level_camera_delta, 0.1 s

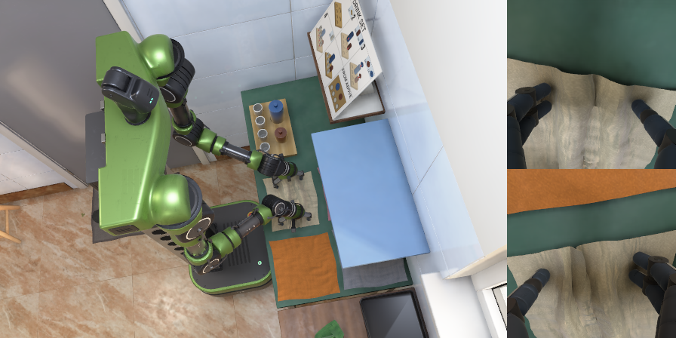R -61 1809 521, 0 100 1, -100 0 -5, 98, tips 0 -60 145, 12 57 146, -12 53 147. L -82 1809 700, -1 100 0, 98 1 21, 97, tips 0 58 145, 12 -56 147, -12 -56 146. Base. Camera 1825, -12 91 39, 99 13 0

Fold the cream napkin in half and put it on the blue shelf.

R498502499500500499507t500501500i500504500m500511499 L498502501500500500508t500503500i500494500m500494500 B500500500
